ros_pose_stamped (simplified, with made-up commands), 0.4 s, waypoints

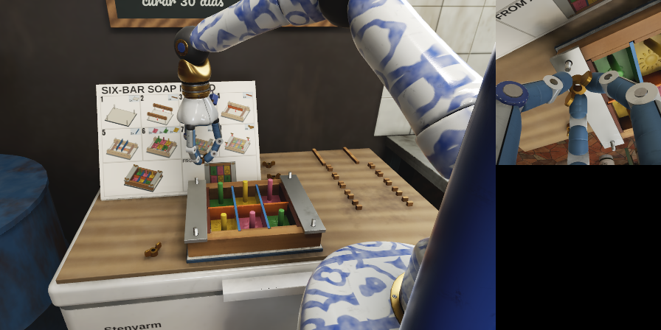R 522 325 995, 0 0 -100, -82 -58 0, 13, tips 0 -15 147, 12 8 147, -11 6 146. Base. Camera -184 301 1336, 88 -11 -46, -12 -99 1
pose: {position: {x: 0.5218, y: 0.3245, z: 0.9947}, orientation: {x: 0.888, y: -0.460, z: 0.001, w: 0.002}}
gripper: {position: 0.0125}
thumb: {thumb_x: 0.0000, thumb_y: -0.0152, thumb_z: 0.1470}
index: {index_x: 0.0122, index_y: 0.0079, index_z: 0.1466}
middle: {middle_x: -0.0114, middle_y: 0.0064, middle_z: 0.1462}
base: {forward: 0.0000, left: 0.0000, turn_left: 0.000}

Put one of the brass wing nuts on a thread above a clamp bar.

pose: {position: {x: 0.5191, y: 0.3370, z: 0.9711}, orientation: {x: 0.925, y: -0.379, z: 0.001, w: -0.004}}
gripper: {position: 0.0000}
thumb: {thumb_x: 0.0000, thumb_y: -0.0102, thumb_z: 0.1450}
index: {index_x: 0.0102, index_y: 0.0039, index_z: 0.1446}
middle: {middle_x: -0.0093, middle_y: 0.0024, middle_z: 0.1452}
base: {forward: -0.0005, left: 0.0008, turn_left: 0.000}
